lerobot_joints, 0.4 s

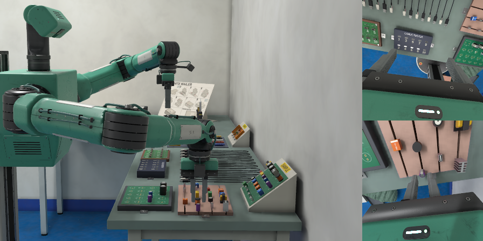R joints 88 42 -98 103 87 -82 -27, 578 -192 54, -1 -1 -100, 100 -2 -1, 21. L joints 112 59 -89 116 -71 103 -120, 482 281 292, 0 0 -100, 0 -100 0, 110. Torso joints 569. Camera 487 -1586 503, 3 99 -15, 100 -2 1
{"right_j1.pos": 88.4, "right_j2.pos": 41.8, "right_j3.pos": -97.6, "right_j4.pos": 102.6, "right_j5.pos": 87.0, "right_j6.pos": -82.3, "right_j7.pos": -27.4, "right_grip.pos": 19, "left_j1.pos": 112.0, "left_j2.pos": 58.6, "left_j3.pos": -88.8, "left_j4.pos": 115.9, "left_j5.pos": -70.8, "left_j6.pos": 102.7, "left_j7.pos": -120.4, "left_grip.pos": 100, "t1.pos": 569.2}

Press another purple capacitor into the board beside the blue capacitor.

{"right_j1.pos": 88.1, "right_j2.pos": 41.7, "right_j3.pos": -97.7, "right_j4.pos": 102.7, "right_j5.pos": 86.4, "right_j6.pos": -82.0, "right_j7.pos": -27.6, "right_grip.pos": 19, "left_j1.pos": 111.9, "left_j2.pos": 58.6, "left_j3.pos": -88.8, "left_j4.pos": 115.9, "left_j5.pos": -70.8, "left_j6.pos": 102.7, "left_j7.pos": -120.4, "left_grip.pos": 100, "t1.pos": 569.1}
